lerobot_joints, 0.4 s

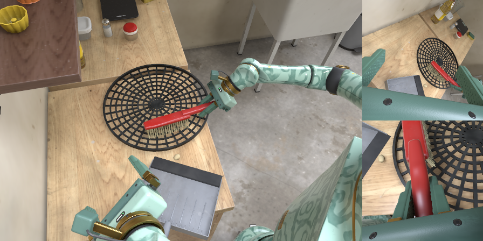R joints 34 50 -39 99 -120 58 -42, 528 -220 952, 45 58 -68, 78 -63 -1, 22. L joints 76 66 -38 129 99 -86 -96, 480 235 1293, 76 -38 -53, -19 -91 38, 110. Torso joints 390. Camera 282 342 1817, 27 -47 -84, -85 -53 2
{"right_j1.pos": 34.1, "right_j2.pos": 49.9, "right_j3.pos": -38.6, "right_j4.pos": 99.1, "right_j5.pos": -120.0, "right_j6.pos": 58.1, "right_j7.pos": -42.0, "right_grip.pos": 20, "left_j1.pos": 75.7, "left_j2.pos": 66.1, "left_j3.pos": -37.9, "left_j4.pos": 129.0, "left_j5.pos": 99.5, "left_j6.pos": -86.3, "left_j7.pos": -95.6, "left_grip.pos": 100, "t1.pos": 390.4}

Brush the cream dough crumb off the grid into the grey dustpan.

{"right_j1.pos": 33.9, "right_j2.pos": 50.0, "right_j3.pos": -38.3, "right_j4.pos": 98.5, "right_j5.pos": -120.8, "right_j6.pos": 56.0, "right_j7.pos": -43.4, "right_grip.pos": 0, "left_j1.pos": 75.7, "left_j2.pos": 66.2, "left_j3.pos": -37.9, "left_j4.pos": 129.0, "left_j5.pos": 99.5, "left_j6.pos": -86.2, "left_j7.pos": -95.7, "left_grip.pos": 100, "t1.pos": 390.5}
